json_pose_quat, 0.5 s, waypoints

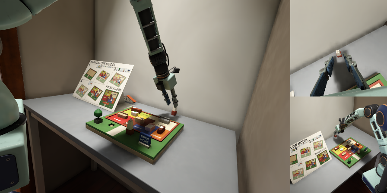R 712 69 83, 57 0 -82, 2 -100 1, 38. Base. Camera 109 -352 283, 66 71 -24, 74 -66 10
{"arm": {"position": [0.712, 0.069, 0.083], "rotation": [0.001, 0.955, 0.010, 0.297], "gripper": 0.038}, "base": [0.000, 0.000, 0.000]}

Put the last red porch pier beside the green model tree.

{"arm": {"position": [0.744, 0.070, 0.038], "rotation": [-0.002, 0.954, 0.009, 0.299]}}
